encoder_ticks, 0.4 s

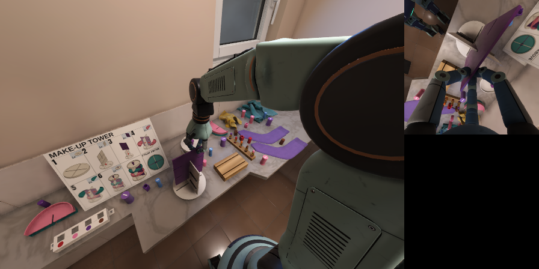R joints -13 7 108 8 62 -12, 402 125 251, -5 13 -99, 93 37 0, 0, tips 0 -10 146, 5 4 145, -5 4 145. Torso joints 319. Base. Head -14 44. Camera 48 190 685, 70 -17 -70, -24 -97 0
1898,2132,3276,2134,2752,1912,0,0,-10,146,5,4,145,-5,4,145,319,0,0,2048,1891,2549

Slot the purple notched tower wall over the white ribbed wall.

1857,2149,3317,2096,2681,1969,29,0,15,130,-22,-13,120,23,-14,119,319,0,0,2048,1891,2549
